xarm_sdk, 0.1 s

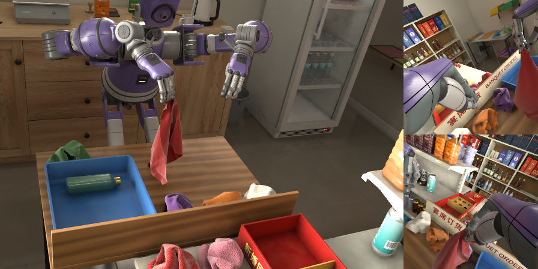R 628 -103 353, 17 31 -93, 94 24 26, 0, tips 14 43 125, 22 51 126, 4 46 125, -12 47 122. L 630 89 353, 16 -26 -95, -87 41 -26, 0, tips 13 -41 125, 21 -49 125, 4 -50 125, -12 -50 121. Base. Camera 1686 -533 927, -75 40 -52, 38 91 16
right.set_servo_cartesian([628.3, -102.6, 352.7, 164.7, -14.4, 108.6])
right.set_gripper_position(0)
right.move_thumb(13.8, 42.5, 125.0)
right.move_index(21.7, 51.3, 126.0)
right.move_middle(3.9, 46.4, 125.4)
right.move_ring(-12.4, 46.8, 121.6)
left.set_servo_cartesian([629.6, 88.6, 353.2, -164.6, -9.5, -117.8])
left.set_gripper_position(0)
left.move_thumb(13.3, -41.2, 124.9)
left.move_index(20.9, -49.3, 125.2)
left.move_middle(4.0, -50.2, 125.4)
left.move_ring(-12.3, -50.5, 121.4)
base.move(0.0, 0.0, 0.0)

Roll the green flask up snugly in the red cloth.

right.set_servo_cartesian([628.3, -102.7, 352.8, 164.7, -14.4, 108.6])
right.move_thumb(16.0, 59.6, 118.7)
right.move_index(20.3, 41.5, 122.6)
right.move_middle(4.4, 42.4, 123.2)
right.move_ring(-12.4, 47.5, 121.6)
left.move_thumb(15.2, -44.4, 123.9)
left.move_index(20.8, -49.5, 125.0)
left.move_middle(4.1, -49.0, 124.3)
left.move_ring(-12.3, -50.6, 121.4)
base.move(-0.1, 0.1, 0.0)
